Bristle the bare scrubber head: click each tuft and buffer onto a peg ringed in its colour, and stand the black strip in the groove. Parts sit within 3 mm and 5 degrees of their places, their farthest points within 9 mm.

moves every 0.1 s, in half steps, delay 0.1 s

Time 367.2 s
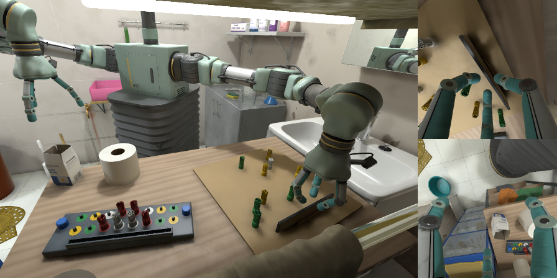C528 R377551392500600500592500461142t500418647i571541647m429541647e324506436 L566587335500600500547500412030t500523647i520488647m480489646e561531406

L488526496t500495500i495503500m504502500
L494520499
L499512502t500495500i495503500m504502500
L498504504t500495500i495503500m504502500
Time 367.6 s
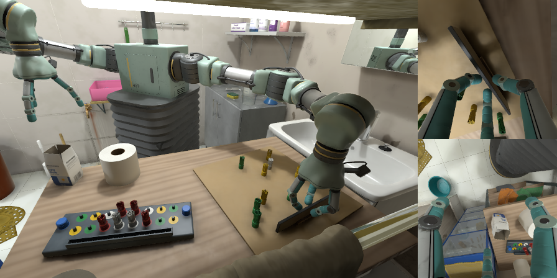C528 R377552392500600500592500461142t500418647i571541647m429541647e324506436 L565592334499600500547500412021t500518647i516491647m484491647e560532405

Lt500495500i495503500m504502500
Lt500495500i495503500m504502500
Lt500495500i495503500m504503500
Lt500500499i499501499m505503500
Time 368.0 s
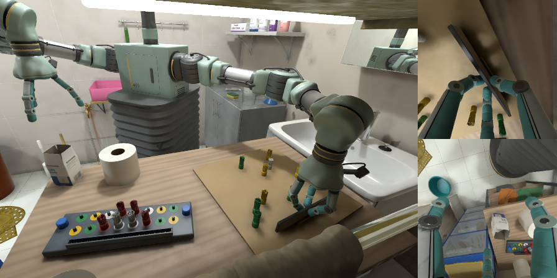C528 R377551392500600500592500461142t500418647i571541647m429541647e324506436 L565592335500600500547500412012t500513647i511493648m487492647e560532405

Lt500501500m505503500
Lm506504499
Lt500498499i497502499m503502498
Lt500491496i489506495m510506494
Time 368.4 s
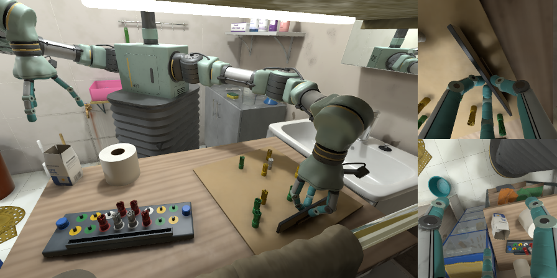C528 R377551392500600500592500461142t500418647i571541647m429541647e324506436 L565592335500600500547500412010t500515647i511494647m491495648e560532405

Lt500484492i482511489m518510488
Lt500481489i478513484m522513483
Lt500482490
Lt500482490
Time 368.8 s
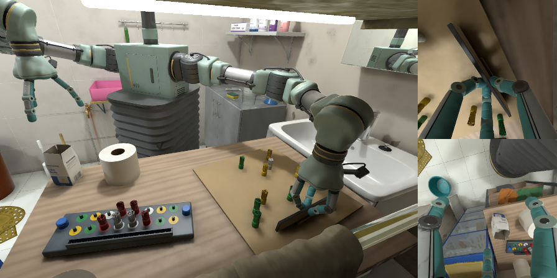C528 R377551392500600500592500461142t500418647i571541647m429541647e324506436 L565592335500600500547500412003t500512646i506495645m494495645e560532405

L498490504
L498482504
L498464504
L496444503499502497500
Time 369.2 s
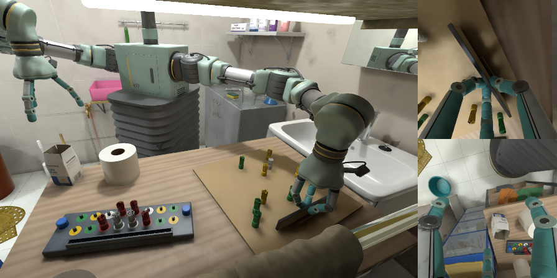C528 R377552392500600500592500461142t500418647i571541647m429541647e324506436 L565590335500600500547500412003t500512646i506495645m494495645e561532405

L479428498498506499500
L452422494500510500500
L419434489500510500500
L393460483501510498500
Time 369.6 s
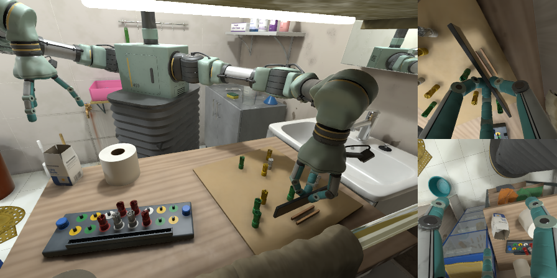C528 R377551392500600500592500461142t500418647i571541647m429541647e324506436 L558577333500600500543500410003t500512646i506495645m494495645e559529404

L376484481500510500500
L371494481500512500500
L371496481500512500500
L371496481500512500500
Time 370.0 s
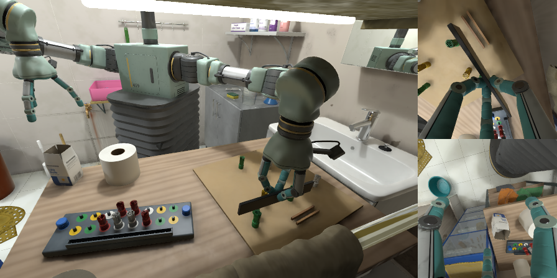C528 R377552392500600500592500461142t500418647i571541647m429541647e324506436 L535576330501600500537499407003t500512646i506495645m494495645e554530397

L369496480499510502500
L369496480499510502500
L371496481500510500500
L372498479500510500500
